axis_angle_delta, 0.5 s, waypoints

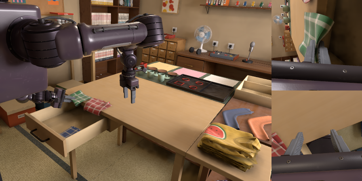R 534 -150 892, 8 -3 -100, -34 -94 0, 59. L 457 228 783, 91 -15 -38, -38 1 -93, 7. Base. Camera -202 -709 1332, 75 53 -39, 60 -80 6

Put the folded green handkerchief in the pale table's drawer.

right position: 0.0 0.0 0.0
left position: -2.3 0.0 -0.5; rotation: -0.08 0.98 0.16 3.2; gripper: 0.2
base: 0.0 0.0 0.0
